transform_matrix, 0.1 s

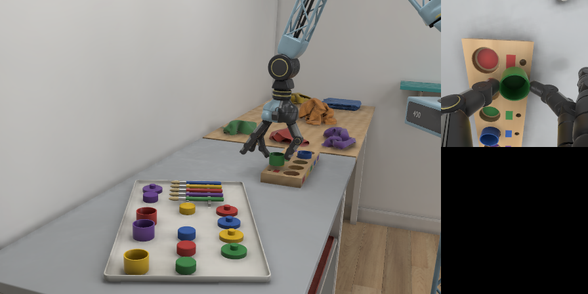R 488 -320 87, 1 0 -100, 86 -51 1, 46, tips 0 -36 175, 30 106 172, 0 34 178, -30 95 176. Base. Camera 962 1182 510, -18 -95 -25, -98 18 4
matrix: 0.509 0.861 0.009 0.488 0.861 -0.509 0.000 -0.320 0.004 0.008 -1.000 0.087; gripper: 0.046; thumb: 0.000 -0.036 0.175; index: 0.030 0.106 0.172; middle: 0.000 0.034 0.178; ring: -0.030 0.095 0.176
base: 0.000 0.000 0.000

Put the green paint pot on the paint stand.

matrix: 0.510 0.860 0.003 0.431 0.860 -0.510 0.000 -0.356 0.002 0.003 -1.000 0.088; gripper: 0.031; thumb: 0.000 -0.028 0.174; middle: 0.000 0.022 0.175
